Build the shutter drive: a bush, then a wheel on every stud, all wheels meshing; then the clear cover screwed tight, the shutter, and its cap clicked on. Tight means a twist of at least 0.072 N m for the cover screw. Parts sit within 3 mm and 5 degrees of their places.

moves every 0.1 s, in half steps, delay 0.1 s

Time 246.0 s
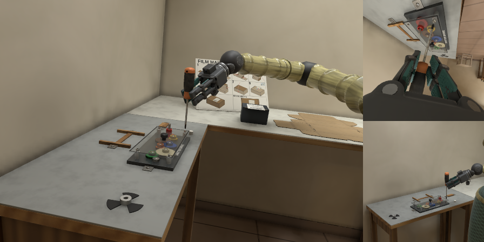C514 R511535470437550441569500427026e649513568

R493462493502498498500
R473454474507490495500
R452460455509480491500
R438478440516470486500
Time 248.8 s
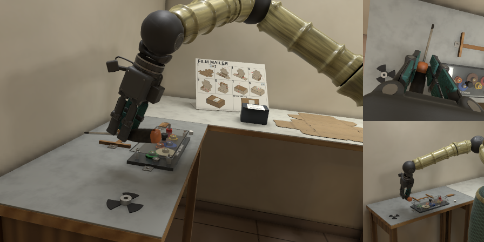C514 R469548398463592512530500596026e555459486

R466546471503488508500e473528476
R479562481e472536484
R491574495498500502500e477536493
R500564500e484528498
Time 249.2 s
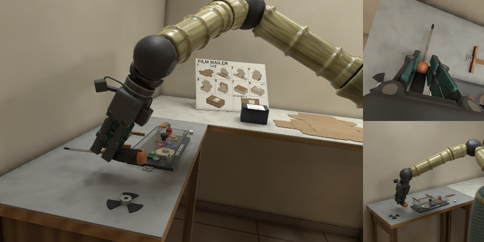C514 R462559392457590510521499598026e550465481

R502544500
R502522500
hold
hold
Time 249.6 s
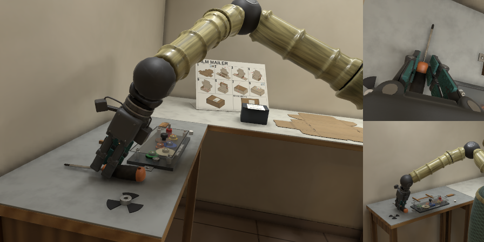C514 R462567393457590509521500598026e547469480

R500500500
R500500500500500500519
hold
hold
R500500500
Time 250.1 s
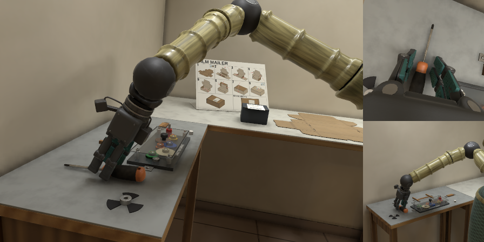C514 R462567393457590509521500598046e547469480

hold
R500484500
R500466500500502500493
R502450498500520498500e506478487
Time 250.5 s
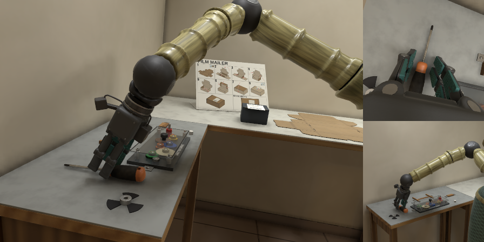C514 R462565393457590509521500598045e548468480

R503446496499542494500e501474466
R503454492497566492500e494476445
R508466489495584491500e488482430
R510476485493594493500e486488427
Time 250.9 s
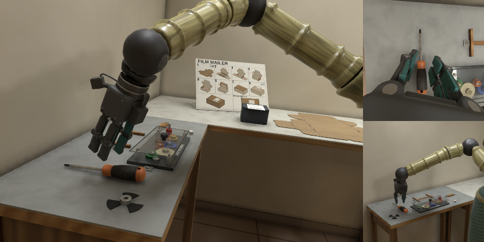C514 R463555392467592522556500583038e548463474

R512480484493594493500e485496435
R515484480491594495500e486504445
R516490476490594497500e488506456
R516496476490592499500e491506466
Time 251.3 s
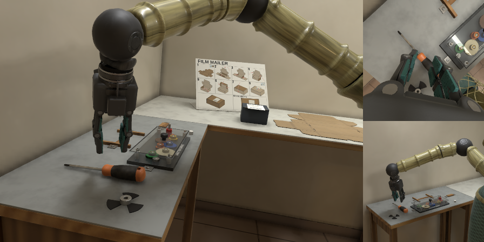C514 R465551389489595530594500534038e545462460

R516498476490592501500e493504477
R516500474489592504500e498502488
R514498476489594506500e503496494
R514498474489594506500e506490499
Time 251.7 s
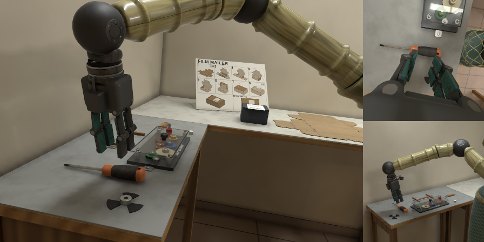C514 R469551382510597521590500457038e544463454

R514500474491592509500e510482503
R514500476494592511500e514474502
R514498476494594511500e520466499
R514500474496594512500e525460492
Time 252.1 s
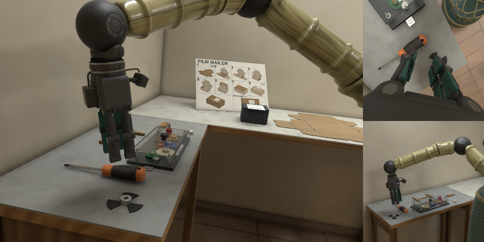C514 R472551377513599506540501409039e546459454

R514498476498594512500e529452482
R514500474500594512500e533448468
R514498476502592512500e535446455
R516504472504578511500e532454446
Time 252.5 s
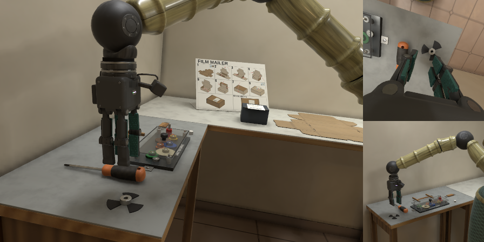C514 R475551371505600499470500405039e552449450

R519510466505560509500e524466443
R516524474503536505500
R506534487
R502526498
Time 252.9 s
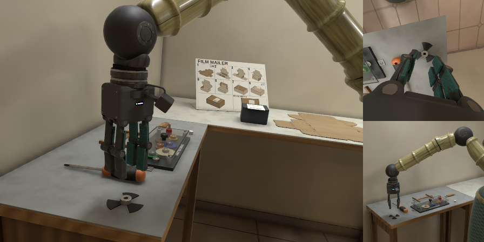C514 R479554365500600501437501423039e557442438

R500510500
hold
hold
hold
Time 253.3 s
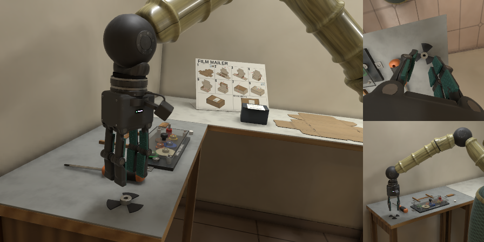C514 R479557365500600500437501422039e556443438

hold
R502500500
hold
R500500502
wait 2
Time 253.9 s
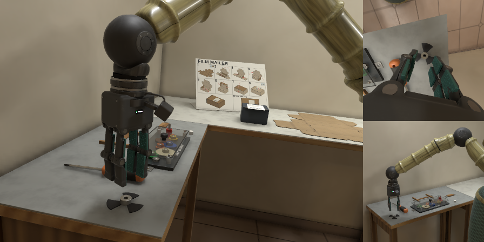C514 R479557366500600500437501422039e556443438

hold
R502514498500500500492
R503528496
R503540496
R503546496e484520496
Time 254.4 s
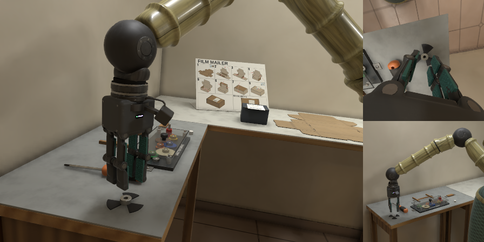C514 R479560365500600500437501422030e556444437

R502542498
R500530500
R500514500
hold
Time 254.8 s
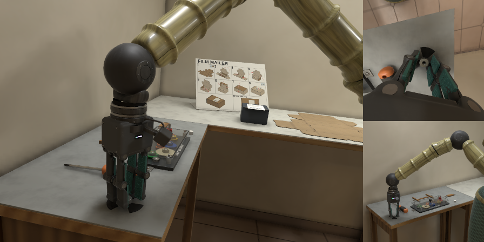C514 R479569365501600500437501422031e553447436

hold
R500500500500502500470
hold
hold
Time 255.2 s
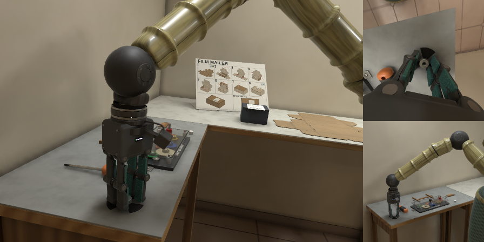C514 R479569365500600500437501423026e553448435

hold
hold
hold
R500480500
R500458500
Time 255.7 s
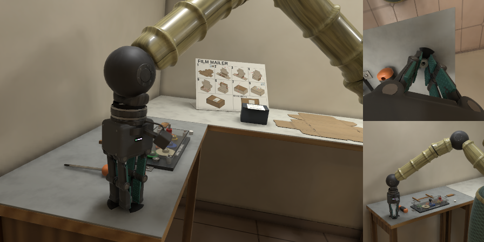C514 R479569365500600500436501423018e553448435

R501434504e520474517
R502422512e524468528
R506434539
R511456566500502500500
